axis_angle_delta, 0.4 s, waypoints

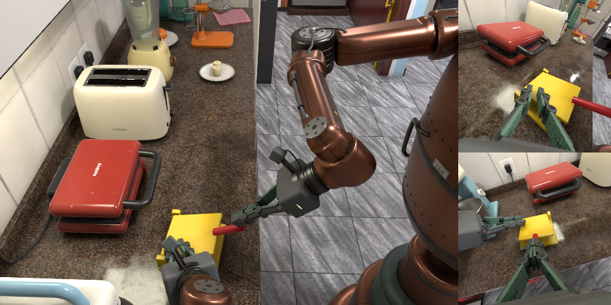R 589 102 135, 72 -2 -69, -4 -100 -1, 0. L 728 145 78, 32 -77 -56, -92 -39 0, 14. Camera 594 617 798, 3 -74 -68, -100 -3 0

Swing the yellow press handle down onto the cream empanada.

right position: -0.9 0.1 -4.8; rotation: -0.13 0.98 0.13 1.0; gripper: 0.1
left position: -0.2 0.0 -2.5; rotation: 0.87 0.49 -0.03 1.2; gripper: 1.4
